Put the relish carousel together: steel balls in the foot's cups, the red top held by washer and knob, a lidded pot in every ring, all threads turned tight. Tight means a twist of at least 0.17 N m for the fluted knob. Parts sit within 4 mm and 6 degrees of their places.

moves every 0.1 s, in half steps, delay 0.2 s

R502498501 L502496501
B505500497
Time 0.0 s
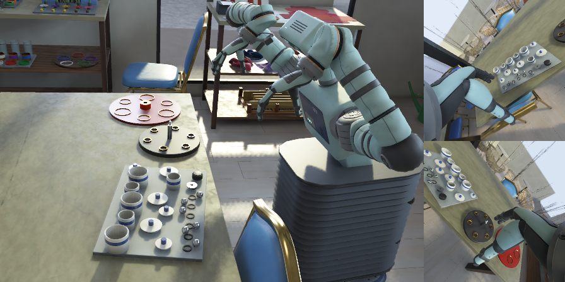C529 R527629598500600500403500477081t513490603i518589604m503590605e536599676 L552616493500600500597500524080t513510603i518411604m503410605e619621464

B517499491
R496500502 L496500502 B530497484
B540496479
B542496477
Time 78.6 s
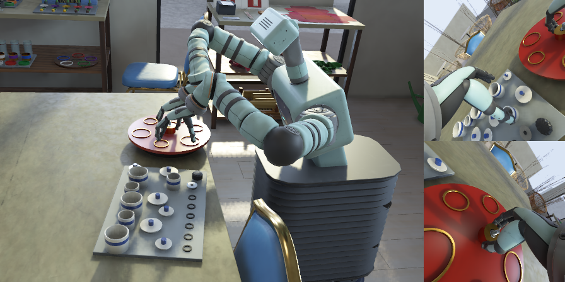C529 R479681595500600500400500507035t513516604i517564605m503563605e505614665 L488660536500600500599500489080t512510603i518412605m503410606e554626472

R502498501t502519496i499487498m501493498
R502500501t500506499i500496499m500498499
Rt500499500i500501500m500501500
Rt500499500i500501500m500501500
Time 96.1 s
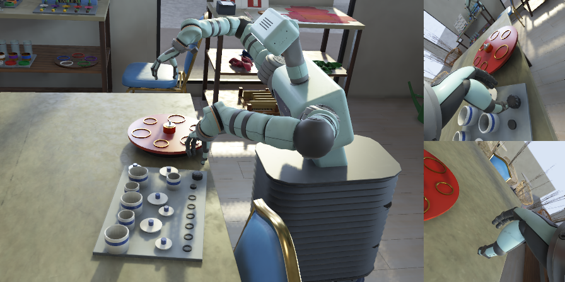C529 R469659659500600500403500476057t513504605i517574605m503574605e546621717 L505677537500600500557500418043t513487605i518432606m504432606e569618468

L502498501t500501500
hold
L503500499
L502512501
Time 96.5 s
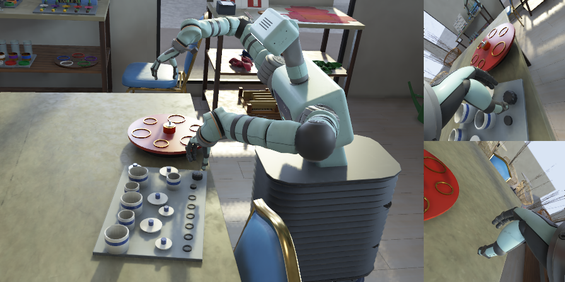C529 R469660659500600500403500476057t513504605i517574605m503574605e546621717 L505679536500600500557500418043t513489605i518432606m504433606e570619467

L502528501e485498505
L502536501501500498500e480504506
L503538502t500497500i500503500m500503500
L502532501i500502500m500501500
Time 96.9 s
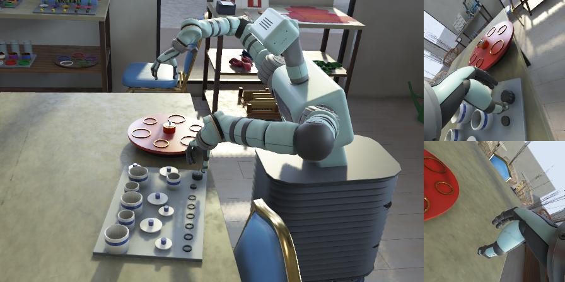C529 R469660659500600500403500476057t513504605i517574605m503574605e546621717 L505683536500600500557500418043t513489605i517433606m504433606e569619467

L502518501t500492499i500505499m500503499
L503508499t500499500i500501500m500501500
Lt500495499i500505499m500503499
Lt500501500i500501500m500502500
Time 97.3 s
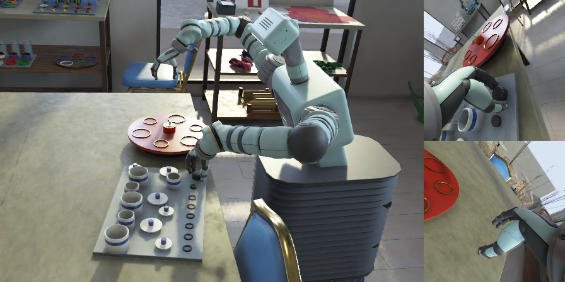C529 R469660659500600500403500476057t513504605i517574605m503574605e546621717 L505690536501600500557500418037t513485604i517435605m504435605e566621468

Lt500496500i500502500
Lt500500501m500501501
Lt500497500i500504500m500504500
Lt500496500i500504500m500505500
Li500504500m500505500
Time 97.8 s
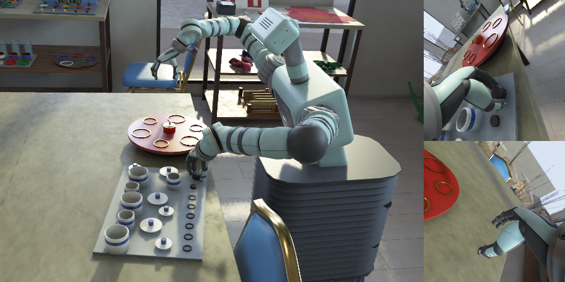C529 R469660659500600500403500476057t513504605i517574605m503574605e546621717 L505691536501600500557500418031t513482604i517439605m504438605e566621468

Lt500501500i500499500m500505500
Lt500498500i500502500m500501500
Lt500490498i500506499m500501499
Lt501484496i500510498m500503498
